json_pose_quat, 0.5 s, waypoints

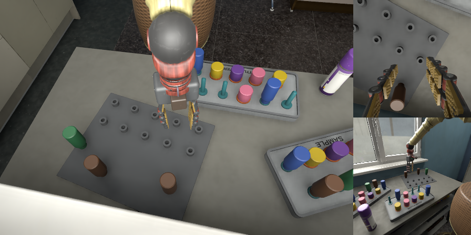R 654 278 175, 0 0 -100, -49 87 0, 58. Base. Camera 932 406 711, -46 -22 -86, -37 93 -4
{"arm": {"position": [0.654, 0.278, 0.175], "rotation": [0.002, 0.251, -0.968, -0.001], "gripper": 0.058}, "base": [0.000, 0.000, 0.000]}

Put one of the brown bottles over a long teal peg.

{"arm": {"position": [0.799, 0.302, 0.147], "rotation": [-0.003, 0.181, -0.983, 0.000]}}
